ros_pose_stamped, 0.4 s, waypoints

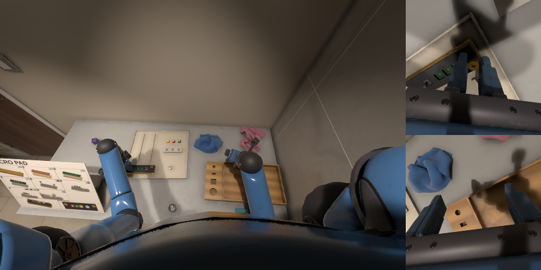R 384 -214 162, 49 -8 -87, -47 -86 -18, 94. L 456 349 42, 0 0 -100, 77 64 0, 21. Base. Camera 99 -10 840, 53 -7 -84, -14 -99 0
right_pose: {position: {x: 0.3840, y: -0.2138, z: 0.1619}, orientation: {x: -0.930, y: 0.259, z: -0.258, w: 0.026}}
right_gripper: {position: 0.0940}
left_pose: {position: {x: 0.4564, y: 0.3492, z: 0.0423}, orientation: {x: -0.424, y: -0.906, z: -0.001, w: 0.000}}
left_gripper: {position: 0.0212}
base: {forward: 0.0000, left: 0.0000, turn_left: 0.000}

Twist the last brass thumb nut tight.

left_pose: {position: {x: 0.4557, y: 0.3495, z: 0.0425}, orientation: {x: 0.007, y: -1.000, z: -0.001, w: 0.000}}
base: {forward: -0.0001, left: 0.0001, turn_left: 0.000}
